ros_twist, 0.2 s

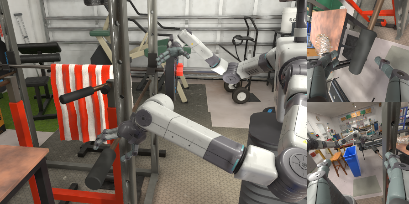R 560 -31 1212, -22 96 -15, 96 19 -19, 126, tips 0 -75 146, 12 74 147, -12 74 147. L 588 522 1019, 68 8 -73, -64 -43 -64, 89, tips 0 50 147, 12 -55 148, -12 -55 148. Camera 185 1126 1485, 36 -85 -38, -93 -38 -2

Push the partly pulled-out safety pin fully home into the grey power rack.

right_twist: {linear: {x: 0.000, y: 0.000, z: 0.000}, angular: {x: 0.00, y: 0.00, z: 0.00}}
right_gripper: {position: 0.126}
right_thumb: {thumb_x: 0.000, thumb_y: 0.000, thumb_z: 0.000}
right_index: {index_x: 0.000, index_y: 0.000, index_z: 0.000}
right_middle: {middle_x: 0.000, middle_y: 0.000, middle_z: 0.000}
left_twist: {linear: {x: 0.065, y: 0.055, z: -0.153}, angular: {x: 0.68, y: -0.07, z: -0.30}}
left_gripper: {position: 0.092}
left_thumb: {thumb_x: 0.000, thumb_y: 0.004, thumb_z: -0.003}
left_index: {index_x: 0.000, index_y: 0.006, index_z: -0.001}
left_middle: {middle_x: 0.000, middle_y: 0.006, middle_z: -0.001}
